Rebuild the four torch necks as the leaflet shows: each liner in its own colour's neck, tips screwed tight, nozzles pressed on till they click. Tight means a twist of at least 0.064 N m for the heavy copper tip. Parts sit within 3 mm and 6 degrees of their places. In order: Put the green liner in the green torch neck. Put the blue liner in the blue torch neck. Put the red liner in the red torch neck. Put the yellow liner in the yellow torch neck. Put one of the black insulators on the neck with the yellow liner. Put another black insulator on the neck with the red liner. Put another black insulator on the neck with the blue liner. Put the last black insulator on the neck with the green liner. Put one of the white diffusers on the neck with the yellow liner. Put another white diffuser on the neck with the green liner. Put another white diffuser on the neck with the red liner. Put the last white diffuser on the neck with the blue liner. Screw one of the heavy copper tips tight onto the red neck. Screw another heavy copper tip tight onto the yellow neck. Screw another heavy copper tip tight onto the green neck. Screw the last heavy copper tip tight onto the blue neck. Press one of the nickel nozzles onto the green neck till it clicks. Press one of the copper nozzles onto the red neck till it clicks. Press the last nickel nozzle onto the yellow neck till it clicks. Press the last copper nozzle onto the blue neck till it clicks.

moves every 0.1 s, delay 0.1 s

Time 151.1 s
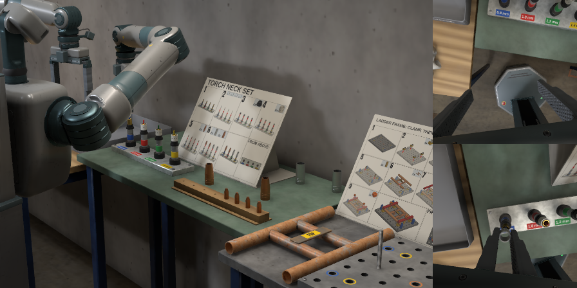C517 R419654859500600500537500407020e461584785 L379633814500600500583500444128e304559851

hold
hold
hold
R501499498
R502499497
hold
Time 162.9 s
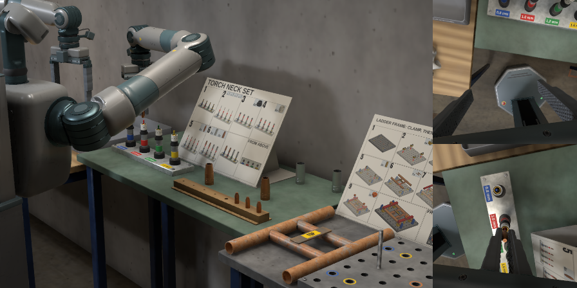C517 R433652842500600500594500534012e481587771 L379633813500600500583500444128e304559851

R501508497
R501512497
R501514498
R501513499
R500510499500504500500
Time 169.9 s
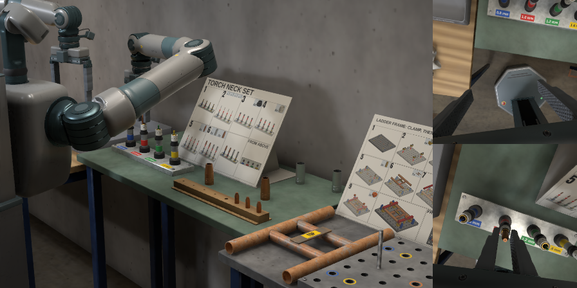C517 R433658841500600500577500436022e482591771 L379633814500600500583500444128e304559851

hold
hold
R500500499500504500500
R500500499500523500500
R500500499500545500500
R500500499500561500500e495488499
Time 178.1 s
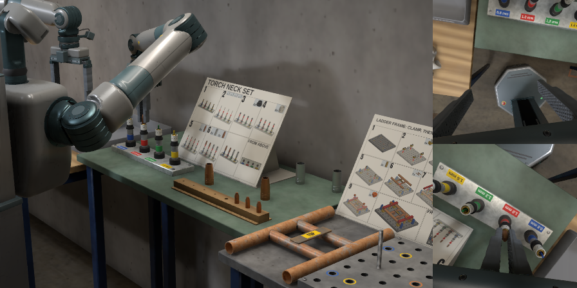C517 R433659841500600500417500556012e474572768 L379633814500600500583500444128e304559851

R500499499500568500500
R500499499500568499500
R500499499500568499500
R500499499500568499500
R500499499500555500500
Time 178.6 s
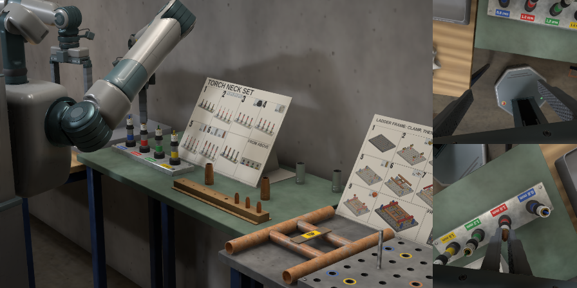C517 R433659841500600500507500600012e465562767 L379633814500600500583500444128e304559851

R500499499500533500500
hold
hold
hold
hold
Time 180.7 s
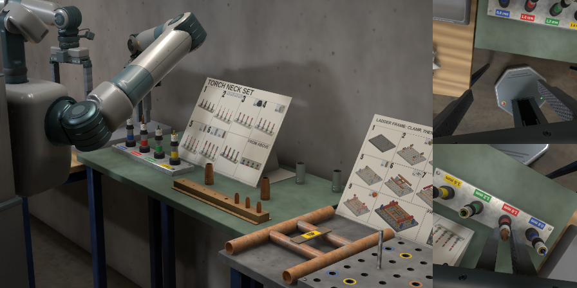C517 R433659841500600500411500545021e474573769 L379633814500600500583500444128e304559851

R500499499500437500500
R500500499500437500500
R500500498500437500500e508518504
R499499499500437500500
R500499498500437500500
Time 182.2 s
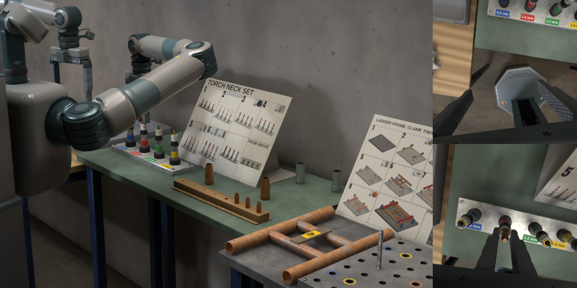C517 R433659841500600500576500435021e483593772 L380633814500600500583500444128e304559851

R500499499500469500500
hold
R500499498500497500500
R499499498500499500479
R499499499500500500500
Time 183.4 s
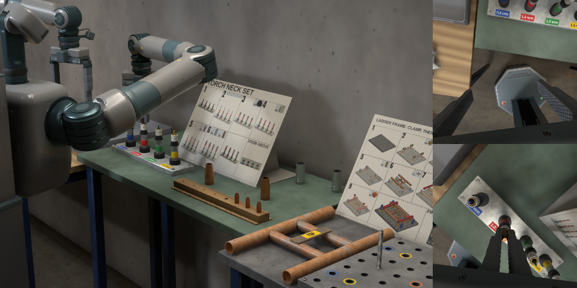C517 R433659841500600500596500471012e483596772 L380633814500600500583500444128e304559851

R500499499500562500500
R499499499500563500500
R499499499500563500500
R499499499501563500500e495487499
R499499499501563500500
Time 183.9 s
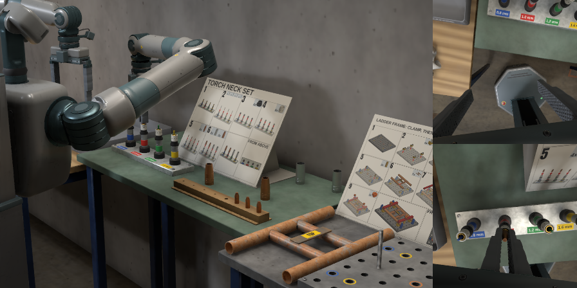C517 R433659841500600500534500406012e482591771 L380633814500600500583500444128e304559851

R499499499500563500500
R500499499500563500500
R500499499500563500500e493484498
R500499499501563500500
R500499499501564500500
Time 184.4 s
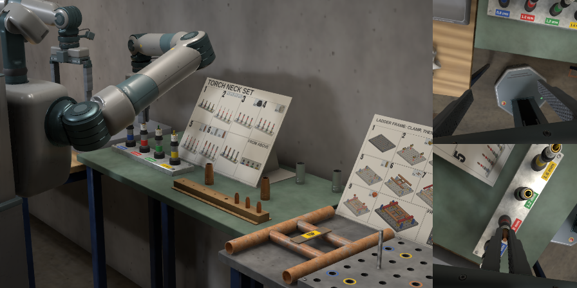C517 R433659841500600500442500419012e480585770 L380633814500600500583500444128e304559851

R500499499500564500500
R500499499500563500500
R499499499500563500500
R499499499500563500500e488482499
R500499499500563500500
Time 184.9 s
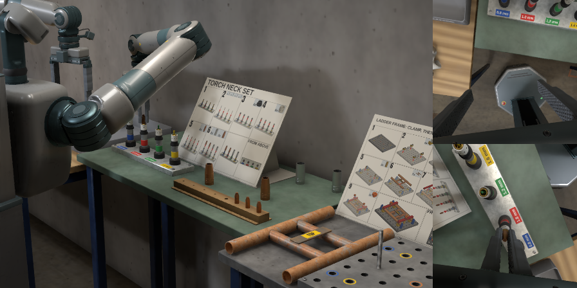C517 R433659841500600500400500502012e477578769 L379633814500600500583500445128e304559851

R500499499500563500500
R500499499500563500500
R500499499500563499500
R500499499500563499500
R500499499500563500500e480480500
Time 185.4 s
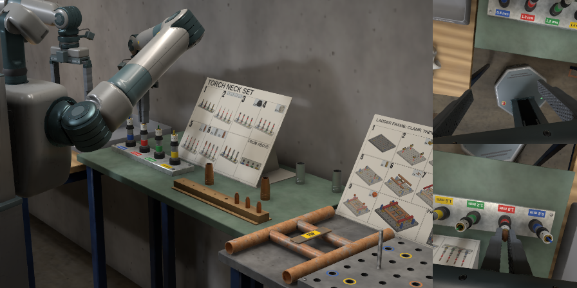C517 R433659841499600500445500584012e471569768 L379633814500600500583500444128e304559851

R500499499500564500500
R500499499500564500500
R500499499500560500500
R500499499500542500500
hold
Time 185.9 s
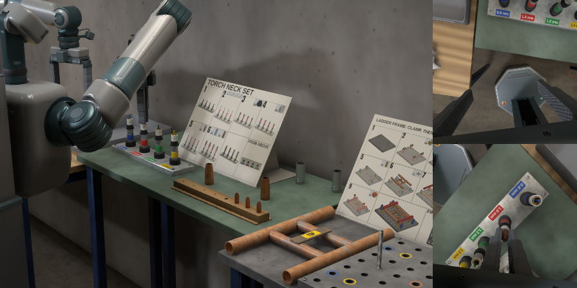C517 R433659841500600500537500593012e462560767 L379633814500600500583500445128e304559851

R500499499500507499500
hold
hold
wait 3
R501499498
hold
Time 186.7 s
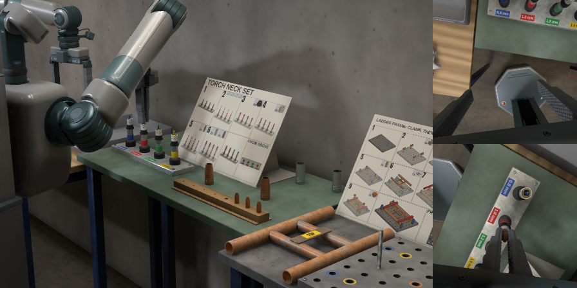C517 R433659841500600500554500584011e460558767 L379633814500600500583500444128e304559851

hold
R501499498500500500514
hold
R501499498
hold
R500494498501498500500
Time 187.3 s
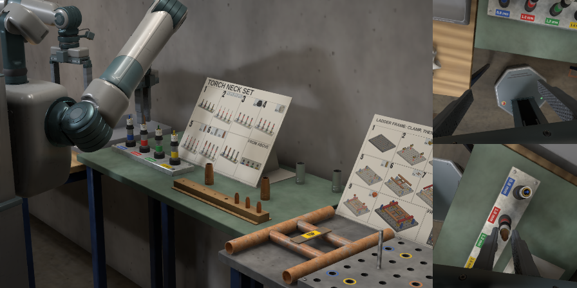C517 R434659841500600499554500584025e460558767 L379633814500600500583500444128e304559851

R500484499501495500500
R501469497500490500500
R502452495500485500500
R506443487500481500500
R513442477500480500500
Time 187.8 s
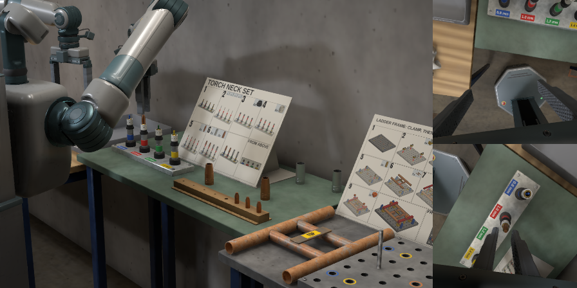C517 R434648840500600500542500591025e461555764 L379633814500600500583500444128e304559851

R521452465500479500500
R528464455500479500500
R532477448499478500500
R534487444499478500500
R535496442499478500500
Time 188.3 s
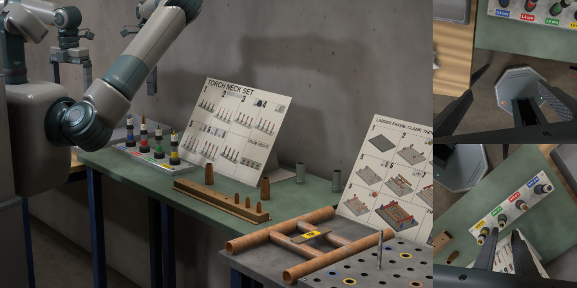C517 R445630823500600501511499599025e472549746 L379633814500600500583500444128e304560851

R535503442499479500500
R535508442499479500500e537514448
R534511443499479500500
R534513443499479500500
R533516443499479500500
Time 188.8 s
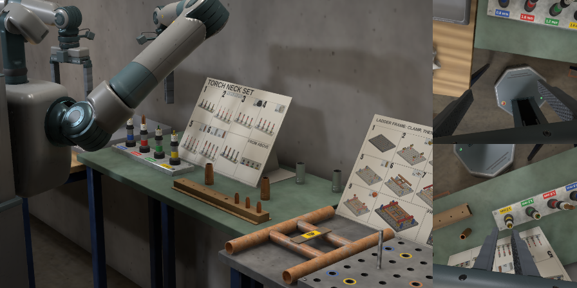C517 R460633798500600500478499597025e489554721 L380633813500600500583500444128e304559851

R533518444499479500500
R533519445500478499500e527534446
R533519446500478499500e523535445
R532520445499478499500e520538444
R532521445499479500500e517543445
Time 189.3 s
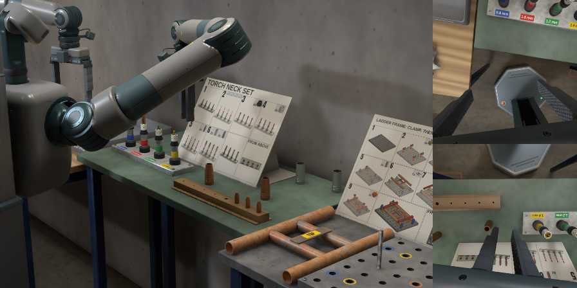C517 R475641774500600501447499585025e502568695 L380633813500600500583500444128e304559851

R532522446499479500500e514547445
R532522446499479500500e510549445
R532522446499479499500
R532522446499479499500
R532522446499479499500
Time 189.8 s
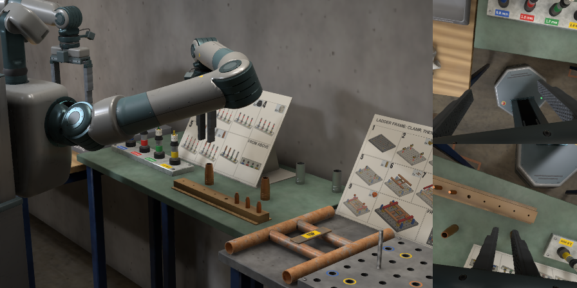C517 R490651750500600501422499563025e508589669 L380633813500600500583500444128e304559851

R532522446499479499500
R532522446499479499500
R532522446499479499500
R532522446499478499500
R532523447499479499500
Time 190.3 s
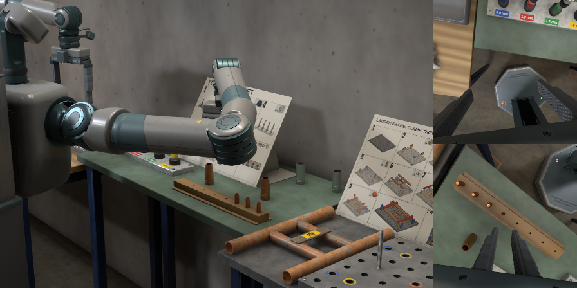C517 R505661726500600501406499534025e505618647 L380633813500600500583500444128e304560851

R531524447499479500500e475541466
R527523454499482500500e476526470
R520519465498485499500e481511476
R513513478499490499500e488504486
Re495499494
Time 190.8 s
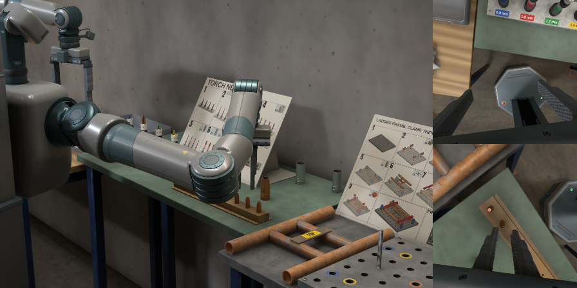C517 R516672707499600501400499506025e494636632 L380633813500600500583500445128e304560851

R502501497
hold
R499499500
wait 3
R498498501
R497498501
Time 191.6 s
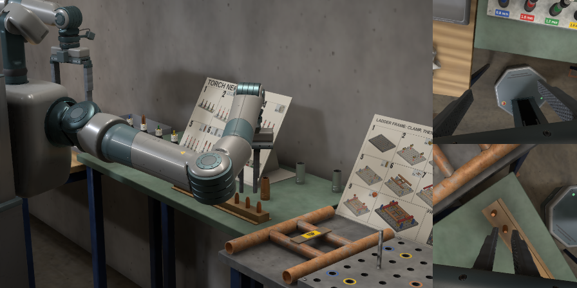C517 R518673705499600500400499504025e493636630 L380633813500600500583500444128e304560851

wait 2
R499499500
hold
R499500500
R499509500
R499520500e495497493
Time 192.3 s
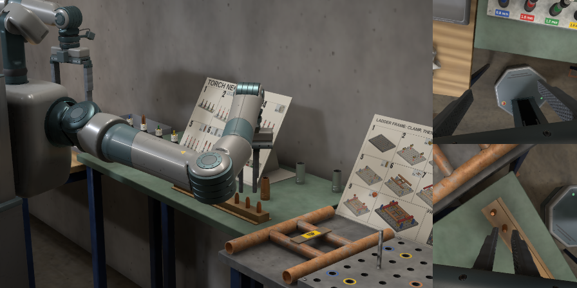C517 R517673706499600500400499504025e493635630 L380633813500600500583500444128e304560851

R499527499e494498493
R498527499e494501493
R499519500500500499500
hold
hold
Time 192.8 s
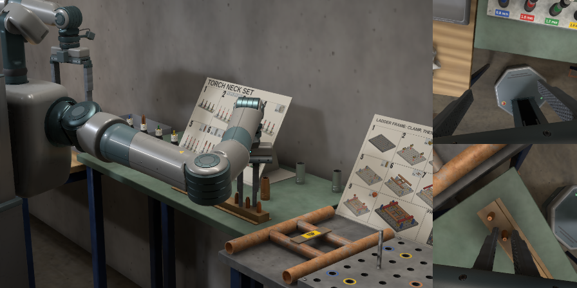C517 R517683706500600500400500504025e491636628 L380633813500600500583500444128e304560851

R498499500500500500482
hold
hold
R499498499
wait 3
R499489500500492500500
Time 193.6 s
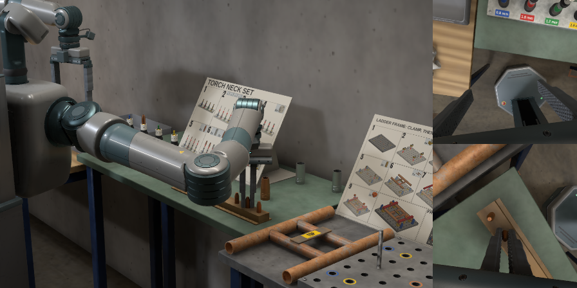C517 R517684706500600500400500504012e491636628 L380633813500600500583500444128e304560851

R498477503500483500500
R493462511500469500500
R486454522500458500500
R479454535500451500500
R474460544500448500500
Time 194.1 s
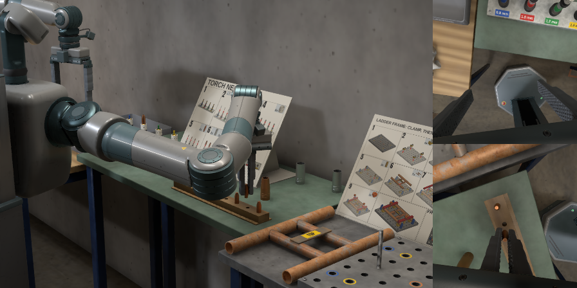C517 R516673709500600500404500472012e494632631 L380633813500600500583500445128e304560851

R470469551500448500500
R468475554500448500500
R467480556500448501500e525462551
R466483557500447501500e522460553
R466485558501447501500
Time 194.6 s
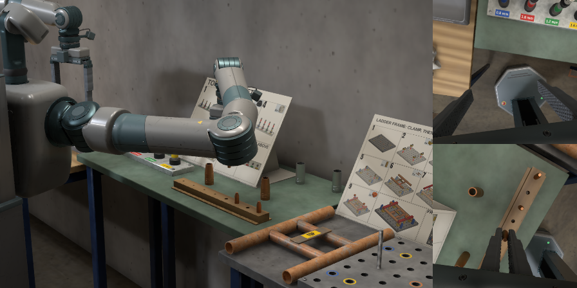C517 R503659731500600499453500412012e506617650 L380633813500600500583500445128e304560851

R466487558501448500500
R466489558501448500500
R466491559501448500500
R466492559501447501500e506474567
R466493559501447501500e502476568
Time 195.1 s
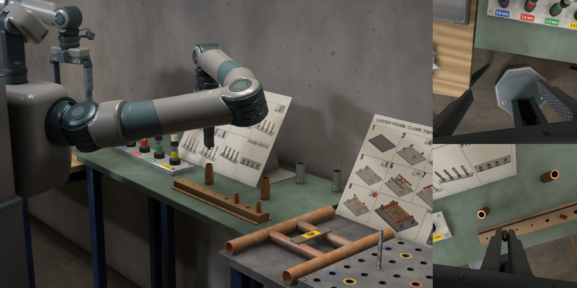C517 R489654757501600499532499405012e513601677 L380633813500600500583500444128e304560851

R466493559501447500500e499480569
R466493559501448500500e496485570
R466493559501448500500e492488571
R466494558500448500492e489492570
R467496558501448500500e486496568
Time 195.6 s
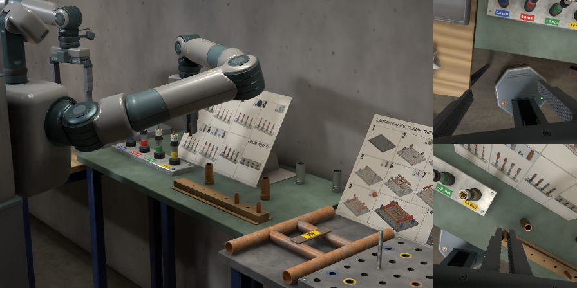C517 R475651783500600499591500458012e513592708 L380633813500600500583500444128e304559851

R468497555501450500500e484498563
R475501543501460500500
R482504528501471500500
R491504514501484500500
hold
